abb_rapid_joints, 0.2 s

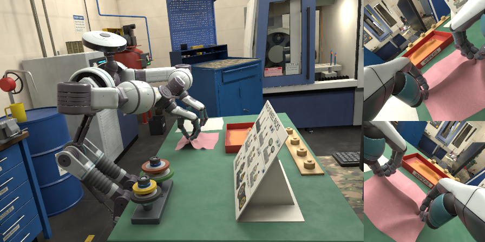R joints -26 102 47 138 52 -60 69, 573 -296 62, 0 1 -100, 100 5 0, 0, tips 22 51 150, 30 70 153, 6 69 153. L joints 117 25 -93 122 48 -83 84, 611 -116 62, 0 0 -100, -96 29 0, 0, tips 22 -52 150, 30 -71 153, 6 -70 152. Torso joints 386. Base. Camera 668 -1687 546, -9 96 -28, 99 6 -11
T_ROB_R: MoveAbsJ [-26.0,102.3,47.1,138.4,51.7,-59.9,69.0], vmax, fine, tool0;
T_ROB_R: g_MoveTo 0.0;
T_ROB_R: Set_thumb [22.5,50.7,150.4];
T_ROB_R: Set_index [29.8,69.6,153.3];
T_ROB_R: Set_middle [5.8,69.3,152.7];
T_ROB_L: MoveAbsJ [117.4,24.9,-92.5,122.5,48.3,-83.1,83.7], vmax, fine, tool0;
T_ROB_L: g_MoveTo 0.0;
T_ROB_L: Set_thumb [22.4,-52.1,150.3];
T_ROB_L: Set_index [30.0,-70.9,153.3];
T_ROB_L: Set_middle [6.0,-70.2,152.5];
Set_torso [386.3];
Set_base [0.0,0.0,0.0];

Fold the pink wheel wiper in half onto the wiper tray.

T_ROB_R: MoveAbsJ [-24.1,102.1,47.7,138.3,54.4,-60.7,67.4], vmax, fine, tool0;
T_ROB_R: Set_thumb [23.3,58.4,147.5];
T_ROB_R: Set_index [29.3,63.5,151.0];
T_ROB_R: Set_middle [5.9,68.1,152.3];
T_ROB_L: MoveAbsJ [118.3,24.8,-91.2,122.3,50.0,-83.8,82.9], vmax, fine, tool0;
T_ROB_L: Set_thumb [23.3,-58.9,148.0];
T_ROB_L: Set_index [29.6,-64.0,150.9];
T_ROB_L: Set_middle [6.0,-68.9,151.9];
Set_base [0.1,0.0,0.0];
